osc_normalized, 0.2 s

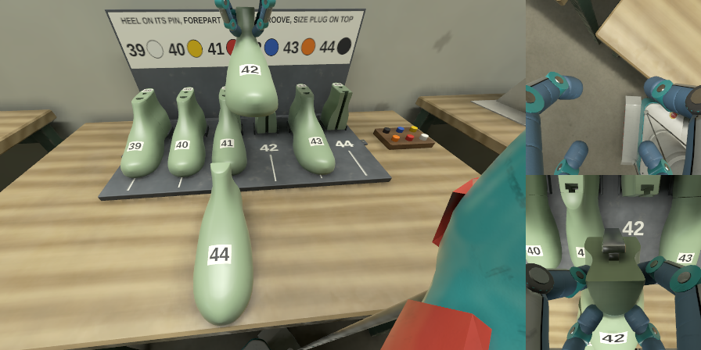R 466 -295 274, 7 -5 -100, -98 -18 -5, 34, tips 0 -26 122, 27 0 122, 0 22 122, -21 0 121. L 385 325 224, 31 0 -95, 71 -66 23, 65, tips 0 39 123, 39 0 123, 0 -39 123, -39 0 123. Base. Head -40 43. Camera 139 -54 310, 56 -47 -68, -65 -76 0

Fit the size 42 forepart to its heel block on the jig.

[0.052, -0.253, -0.068, 0.010, 0.010, 0.002, 0.69, 0.000, 0.000, 0.000, 0.000, 0.000, 0.000, 0.000, 0.000, 0.000, 0.000, 0.000, 0.000, 0.000, 0.000, 0.000, 0.000, 0.000, 0.000, -0.04, 0.000, 0.000, 0.000, 0.000, 0.000, 0.000, 0.000, 0.000, 0.000, 0.000, 0.000, 0.000, 0.000, 0.000, 0.000, 0.000, 0.000]
